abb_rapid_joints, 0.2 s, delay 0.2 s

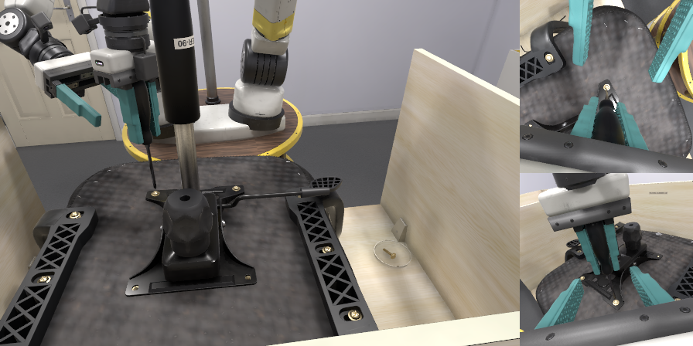R joints -14 -11 -47 141 68 56 -136, 451 -167 388, 61 69 -40, 76 -64 6, 74. L joints -1 27 49 96 -29 72 -73, 499 -113 364, 5 -3 -100, -76 65 -6, 27. Camera 1071 21 645, -82 10 -56, 13 99 -2
T_ROB_R: MoveAbsJ [-14.0,-10.5,-47.3,141.4,67.8,56.3,-135.7], vmax, fine, tool0;
T_ROB_R: g_MoveTo 73.7;
T_ROB_L: MoveAbsJ [-0.8,27.2,49.3,95.7,-29.0,71.9,-73.0], vmax, fine, tool0;
T_ROB_L: g_MoveTo 27.4;

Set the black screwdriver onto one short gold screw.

T_ROB_L: MoveAbsJ [-0.9,27.4,49.2,96.2,-29.2,71.4,-72.7], vmax, fine, tool0;
T_ROB_L: g_MoveTo 0.0;
